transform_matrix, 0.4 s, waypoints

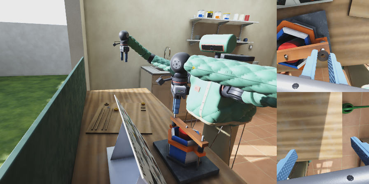R 569 -558 1174, 0 0 -100, 0 -100 0, 110. L 588 280 1054, 0 0 -100, -46 -89 0, 23. Camera 991 786 1344, -37 -87 -32, -92 38 3
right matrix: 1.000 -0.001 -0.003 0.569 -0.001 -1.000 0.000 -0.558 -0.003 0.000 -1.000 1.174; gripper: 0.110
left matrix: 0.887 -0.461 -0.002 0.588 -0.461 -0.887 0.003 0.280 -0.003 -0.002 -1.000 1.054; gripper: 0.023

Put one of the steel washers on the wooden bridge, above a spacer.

right matrix: 1.000 -0.001 -0.001 0.568 -0.001 -1.000 -0.001 -0.558 -0.001 0.001 -1.000 1.174
left matrix: 0.887 -0.461 0.003 0.587 -0.461 -0.887 0.001 0.280 0.002 -0.002 -1.000 1.042; gripper: 0.000
